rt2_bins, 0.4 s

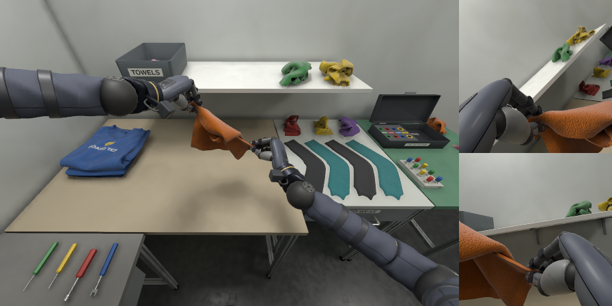R 589 -82 263, 64 67 -39, 72 -35 60, 0, tips 17 41 124, 22 51 126, 2 47 124, -13 47 122, -28 49 110. L 614 97 399, 47 -32 -83, -69 46 -56, 0, tips 14 -37 125, 23 -52 126, 3 -53 127, -13 -47 121, -28 -49 110. Base. Head 0 43. Camera 133 0 656, 73 0 -68, 0 -100 0

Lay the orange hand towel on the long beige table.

0 128 125 128 124 127 130 255 128 128 128 128 128 128 128 128 128 128 128 128 128 128 128 129 130 127 128 128 124 255 128 128 128 128 128 128 128 128 128 128 128 128 128 128 128 128 128 128 128 128
